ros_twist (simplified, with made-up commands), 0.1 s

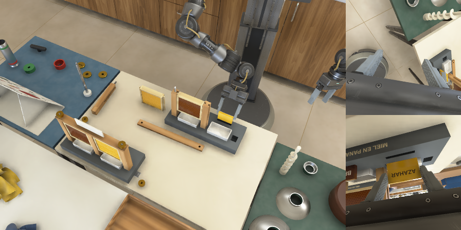R 572 -66 91, 69 -15 -70, 21 98 0, 69. L 471 296 189, 33 -19 -93, 58 -73 36, 86. Base. Camera 1405 -71 1210, -55 -17 -82, -28 96 -1

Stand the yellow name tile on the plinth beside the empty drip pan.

right_twist: {linear: {x: 0.001, y: -0.004, z: -0.011}, angular: {x: 0.00, y: 0.00, z: 0.00}}
right_gripper: {position: 0.063}
left_twist: {linear: {x: 0.000, y: 0.000, z: 0.000}, angular: {x: 0.00, y: 0.00, z: 0.00}}
left_gripper: {position: 0.086}
cmd_vel: {linear: {x: 0.000, y: 0.000}, angular: {z: 0.00}}
